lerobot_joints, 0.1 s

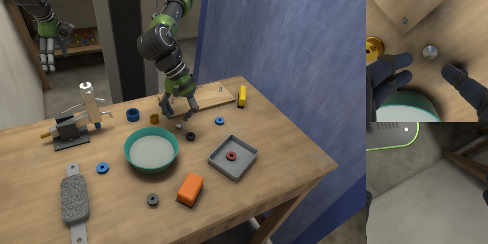R joints 0 -42 122 0 -110 0, 155 -221 106, 18 0 -98, 98 0 18, 126, tips 0 -75 146, 12 74 147, -12 74 147. L joints -15 -13 96 -40 -81 -89, 380 212 61, 0 0 -100, 34 94 0, 33, tips 0 25 146, 12 -25 147, -12 -24 147. Torso joints 816. Camera 923 180 563, -71 6 -70, 3 100 6
{"right_j1.pos": -0.3, "right_j2.pos": -42.4, "right_j3.pos": 122.4, "right_j4.pos": 0.1, "right_j5.pos": -109.7, "right_j6.pos": 0.4, "right_grip.pos": 100, "right_thumb_x.pos": 0.0, "right_thumb_y.pos": -74.9, "right_thumb_z.pos": 145.6, "right_index_x.pos": 11.5, "right_index_y.pos": 73.7, "right_index_z.pos": 146.7, "right_middle_x.pos": -11.5, "right_middle_y.pos": 73.7, "right_middle_z.pos": 146.7, "left_j1.pos": -15.2, "left_j2.pos": -13.4, "left_j3.pos": 96.3, "left_j4.pos": -40.2, "left_j5.pos": -81.3, "left_j6.pos": -88.9, "left_grip.pos": 26, "left_thumb_x.pos": 0.0, "left_thumb_y.pos": 25.4, "left_thumb_z.pos": 145.6, "left_index_x.pos": 11.5, "left_index_y.pos": -24.6, "left_index_z.pos": 146.5, "left_middle_x.pos": -11.5, "left_middle_y.pos": -24.4, "left_middle_z.pos": 146.7, "t1.pos": 816.0}

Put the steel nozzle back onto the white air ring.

{"right_j1.pos": -0.3, "right_j2.pos": -42.4, "right_j3.pos": 122.4, "right_j4.pos": 0.1, "right_j5.pos": -109.7, "right_j6.pos": 0.4, "right_grip.pos": 100, "right_thumb_x.pos": 0.0, "right_thumb_y.pos": -74.8, "right_thumb_z.pos": 145.6, "right_index_x.pos": 11.5, "right_index_y.pos": 73.6, "right_index_z.pos": 146.8, "right_middle_x.pos": -11.5, "right_middle_y.pos": 73.6, "right_middle_z.pos": 146.7, "left_j1.pos": -14.3, "left_j2.pos": -13.3, "left_j3.pos": 93.6, "left_j4.pos": -40.6, "left_j5.pos": -78.7, "left_j6.pos": -87.9, "left_grip.pos": 26, "left_thumb_x.pos": 0.0, "left_thumb_y.pos": 25.5, "left_thumb_z.pos": 145.5, "left_index_x.pos": 11.5, "left_index_y.pos": -24.2, "left_index_z.pos": 146.4, "left_middle_x.pos": -11.5, "left_middle_y.pos": -24.1, "left_middle_z.pos": 146.6, "t1.pos": 816.0}
